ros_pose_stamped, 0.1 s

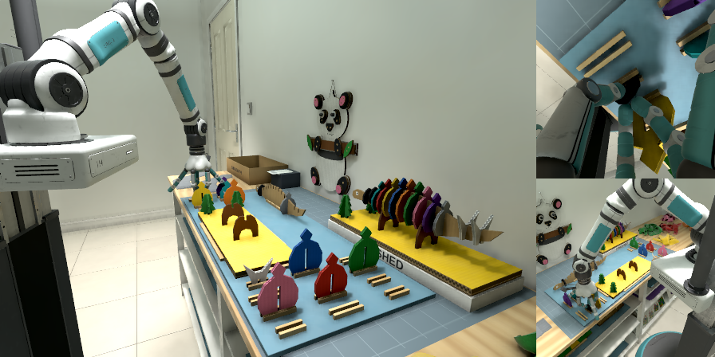R 300 481 62, 0 0 -100, 29 -96 0, 14, tips 0 -15 147, 111 -36 131, 9 12 146, -9 12 147, -109 -35 133. Base. Camera 435 -670 371, 12 97 -22, 99 -13 -1
pose: {position: {x: 0.3003, y: 0.4805, z: 0.0622}, orientation: {x: 0.989, y: 0.147, z: 0.000, w: 0.001}}
gripper: {position: 0.0136}
thumb: {thumb_x: 0.0000, thumb_y: -0.0148, thumb_z: 0.1467}
index: {index_x: 0.1113, index_y: -0.0361, index_z: 0.1306}
middle: {middle_x: 0.0087, middle_y: 0.0121, middle_z: 0.1462}
ring: {ring_x: -0.0087, ring_y: 0.0118, ring_z: 0.1468}
little: {little_x: -0.1089, little_y: -0.0355, little_z: 0.1327}
base: {forward: 0.0000, left: 0.0000, turn_left: 0.000}

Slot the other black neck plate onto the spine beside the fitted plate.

pose: {position: {x: 0.3002, y: 0.4806, z: 0.0572}, orientation: {x: 0.989, y: 0.147, z: 0.000, w: 0.000}}
gripper: {position: 0.0049}
thumb: {thumb_x: 0.0000, thumb_y: -0.0097, thumb_z: 0.1468}
index: {index_x: 0.1124, index_y: -0.0371, index_z: 0.1286}
middle: {middle_x: 0.0063, middle_y: 0.0086, middle_z: 0.1468}
ring: {ring_x: -0.0057, ring_y: 0.0078, ring_z: 0.1468}
little: {little_x: -0.1121, little_y: -0.0360, little_z: 0.1295}
